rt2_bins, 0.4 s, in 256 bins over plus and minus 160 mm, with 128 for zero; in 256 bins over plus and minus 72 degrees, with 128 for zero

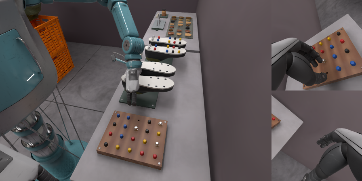R 407 -196 240, 0 0 -100, 100 0 0, 96, tips 15 -12 123, 21 106 124, 4 106 125. L 448 204 108, -1 1 -100, -39 92 1, 25, tips 15 -27 124, 24 -67 125, 6 -67 125. Base. Camera 627 -218 586, -26 68 -68, 94 34 -1

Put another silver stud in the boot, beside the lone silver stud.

0 128 128 128 128 128 128 0 128 128 128 128 128 128 128 128 128 142 103 109 128 128 158 188 128 128 128 128 128 128 128 128 128 128 128 128
